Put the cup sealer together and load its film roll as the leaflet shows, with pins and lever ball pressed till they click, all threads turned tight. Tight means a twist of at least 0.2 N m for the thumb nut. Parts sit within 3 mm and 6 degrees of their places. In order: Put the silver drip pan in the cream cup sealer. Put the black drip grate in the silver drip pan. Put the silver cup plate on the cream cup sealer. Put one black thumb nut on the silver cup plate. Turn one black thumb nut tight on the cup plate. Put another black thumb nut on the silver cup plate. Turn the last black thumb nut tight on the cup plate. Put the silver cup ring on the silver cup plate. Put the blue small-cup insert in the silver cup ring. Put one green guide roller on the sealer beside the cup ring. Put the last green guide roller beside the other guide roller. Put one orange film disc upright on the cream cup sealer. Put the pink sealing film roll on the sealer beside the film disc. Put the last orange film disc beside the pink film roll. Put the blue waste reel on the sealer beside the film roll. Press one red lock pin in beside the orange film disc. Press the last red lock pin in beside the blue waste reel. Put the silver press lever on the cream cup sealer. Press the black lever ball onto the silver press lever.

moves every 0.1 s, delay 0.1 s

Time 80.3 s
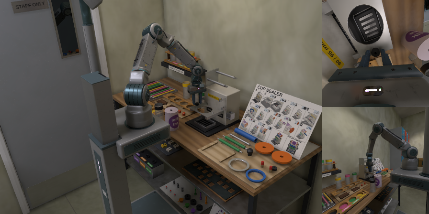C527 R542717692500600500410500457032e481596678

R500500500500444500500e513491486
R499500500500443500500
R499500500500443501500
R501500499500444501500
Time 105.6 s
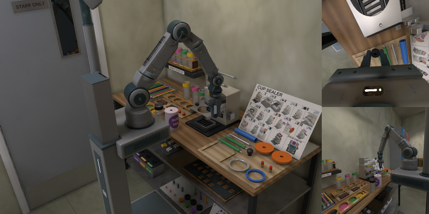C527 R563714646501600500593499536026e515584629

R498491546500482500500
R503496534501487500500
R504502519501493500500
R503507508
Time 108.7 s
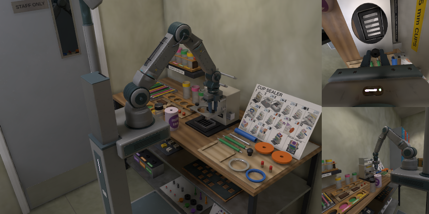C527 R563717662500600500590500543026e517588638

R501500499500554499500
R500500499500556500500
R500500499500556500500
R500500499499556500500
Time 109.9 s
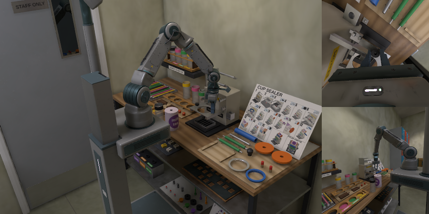C527 R563717662500600500463500407026e505593661

R500498500500556500500e488512522
R500498500500556500500
R501498501500551499500
R501498501500541499500
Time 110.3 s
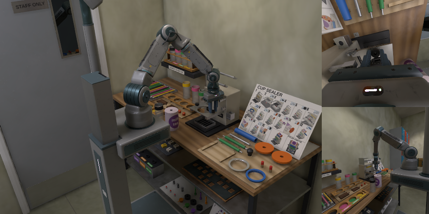C527 R563717662499600500407500462026e500598670

R501498501500527499500
R501498501500513500500
hold
hold
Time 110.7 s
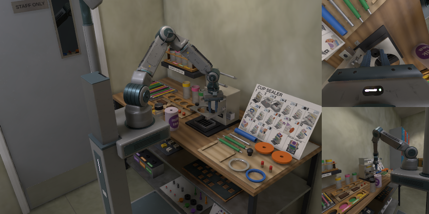C527 R563717662499600500400499495026e498601674

R500500500500500500500
hold
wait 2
R500500500500500500500
hold
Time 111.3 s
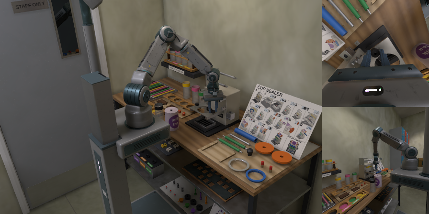C527 R563717662499600500400499496026e498601674

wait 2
R500500500500500500510
R500500500500500500506
hold
R500499500500491500500
R501498501501478500500
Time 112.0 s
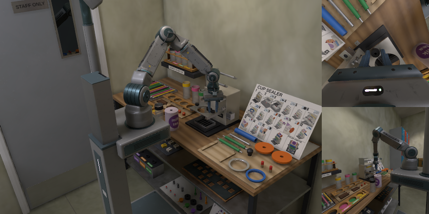C527 R563717662499600500400499496032e498601674

R501498500501464500500
R500499500500453500500
R500500500500446500500
R500500500500443501500e510490482
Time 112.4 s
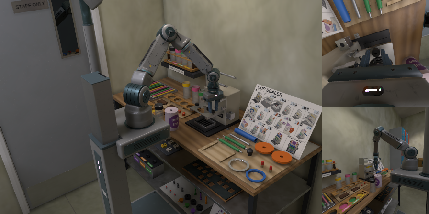C527 R563717662500600500413500451032e501597668

R500500499501443501500
R499500500501444501500
R499500500500444501500
R500500500500443501500e509494483
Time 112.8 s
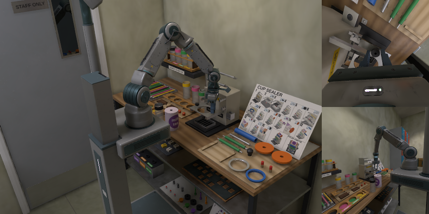C527 R563717662499600500476500403032e505593660

R500500500501443501500
R500500499501443501500
R500500499501444500500
R500501500501444500500
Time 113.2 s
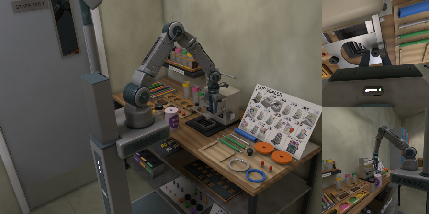C527 R563716662498600500555501417032e510590652

R499500500500443501500e508497485
R500500500500443501500
R500500500501444500500
R500500500501444500500
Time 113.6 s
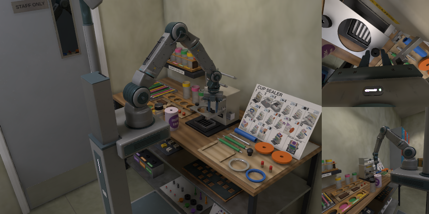C527 R563717662498600499599501484032e513589645

R500500499501443501500
R500500500500443501500
R500500500500444501500e507501484
R499500500501444500500
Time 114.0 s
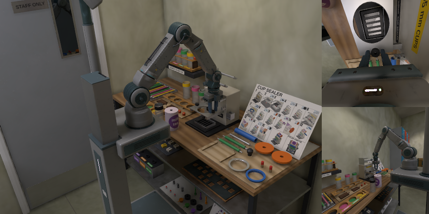C527 R563717662499600499579501561032e518588637

R500500500501450500500
R500500500501460501500
R500500500500475501500
R500500500500489500500
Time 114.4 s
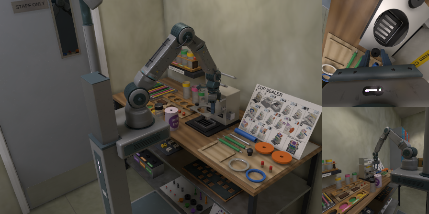C527 R563716662500600499520501598032e520589630

hold
R500500500500500500491
hold
hold
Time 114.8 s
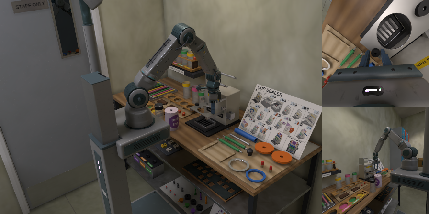C527 R563716662500600499510501599026e521589629

R500500500500508500500
R500500500500520500496
R500500500500535499500
R500500500500547499500e491498519
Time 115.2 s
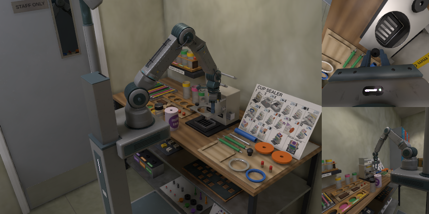C527 R563717662499600499523501597026e520589630

R500500500499554500500
R500500500499556500500
R500500500499557499500
R500500500499557499500
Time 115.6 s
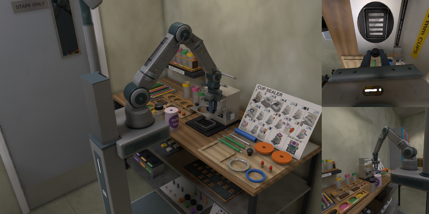C527 R563717662499600499582501557026e517588638

R500500500499557500500
R500500500499556500500
R500499500499556499500
R500499500499556499500
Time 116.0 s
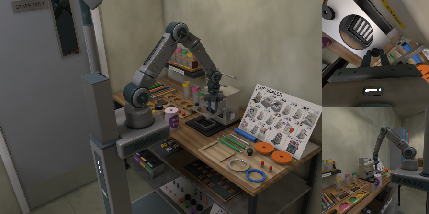C527 R563717662498600500598501479026e513589645

R500499500500557499500e489504521
R500499500500557499500
R500499500499556499500
R500499500499556500500
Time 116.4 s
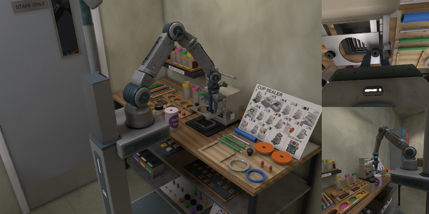C527 R563717662499600500551501414026e509590653

R501499500499556500500
R501499500499556499500
R501499500499557499500
R501499500499557499500
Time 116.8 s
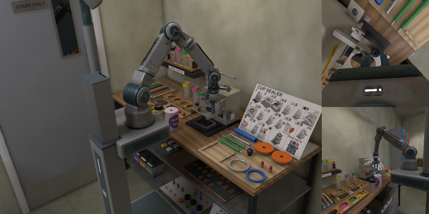C527 R563717662499600500473500404026e505593661

R501498500499556499500e488511522
R501498500499556499500
R501498500500550499500
R501498500500540499500
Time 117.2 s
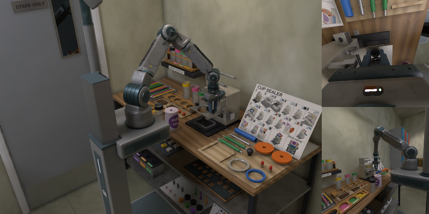C527 R563717662499600500411499454026e501598669

R501498501500526499500
hold
hold
R500500500500500500500
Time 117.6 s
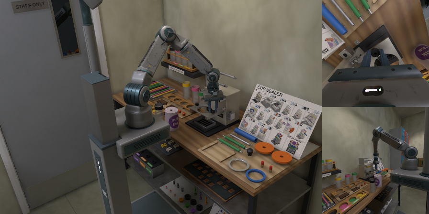C527 R563717662500600500400500493025e499600673

hold
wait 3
R500500500500500500500
hold
hold
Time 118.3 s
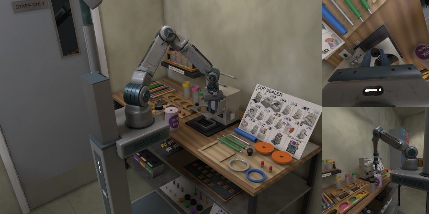C527 R563717662500600500400500493025e499600673

hold
R500500500500500500510
R500500500500500500507
hold
hold
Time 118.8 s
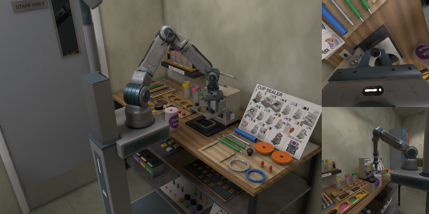C527 R563717662500600500400500493032e499600673

R500500500500496500500
R500499500500484500500
R501498500500471500500
R501499500500458500500
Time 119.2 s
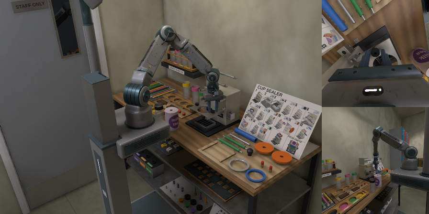C527 R563717662500600500402500479032e499599672

R500500500501448501500
R500500500501444501500
R500499500500444500500e509491482
R500500500500444500500
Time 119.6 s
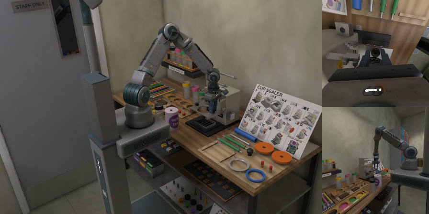C527 R563717662499600501442500418032e503595664

R499500500500443501500
R500500499501443501500
R500500500501444501500e509494483
R500500500500444501500
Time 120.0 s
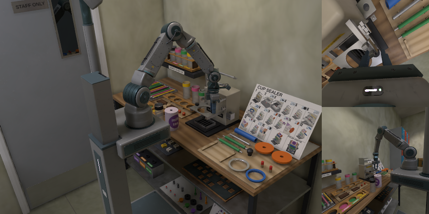C527 R563717662499600500520501402032e507591656

R500500500500443500500
R500500499501444500500
R499500499501444501500
R500500500500444501500
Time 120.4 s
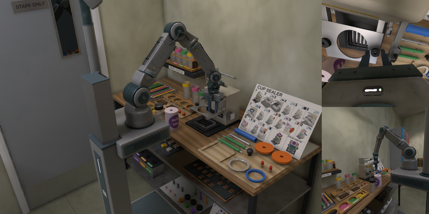C527 R563717662499600500585501447032e511589649

R500500501500444500500
R500500500501444500500
R499500499501443501500e508499483
R500500499501443501500
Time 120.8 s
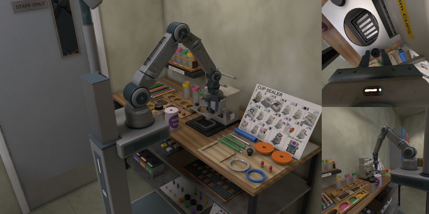C527 R563717662499600500597501526032e515588641

R500500501501444500500
R500500500501444500500
R500500500500447500500
R500500500500456501500
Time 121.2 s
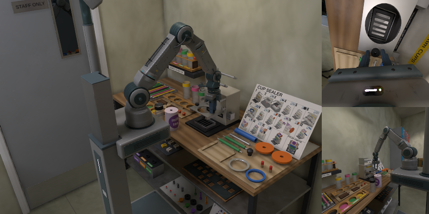C527 R563717662500600500547501588032e519588634

R500500500500468501500
R500500500500484500500
hold
R500500501500500500500
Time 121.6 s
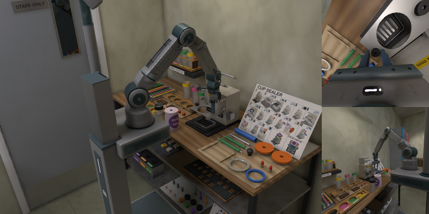C527 R563717662500600499511501599032e521589629

R500500500501500500490
hold
R500500499500500500500
R500500500
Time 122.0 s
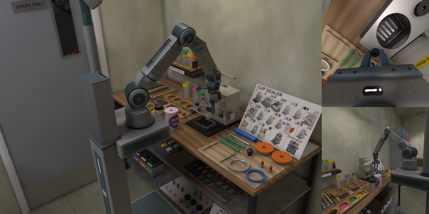C527 R563717662500600500510500599026e521589629

R500500500500504500500
R500500500500515500496
R500500500499529500500
R500500500499543500500
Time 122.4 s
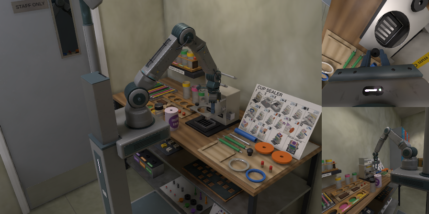C527 R563717662499600500524501597026e521589629

R500500500499552500500e490498520
R500500500499556499500
R500499500499556499500
R500499500499556500500
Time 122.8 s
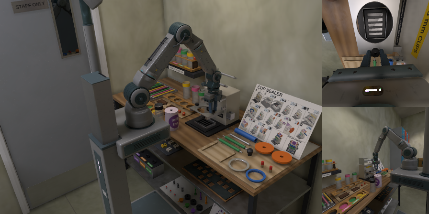C527 R563717662499600499584501555026e517588637

R500499500499556500500
R500499500499557499500
R500499500499557499500
R500499500500556499500e490502520
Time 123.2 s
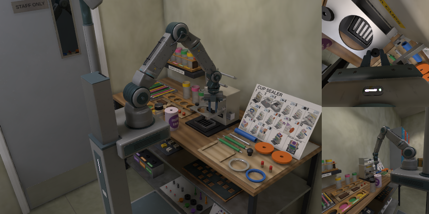C527 R563717662499600500597501476026e514589644

R500499500500556500500
R500499500499556500500
R500499500499556499500
R500499500499557499500
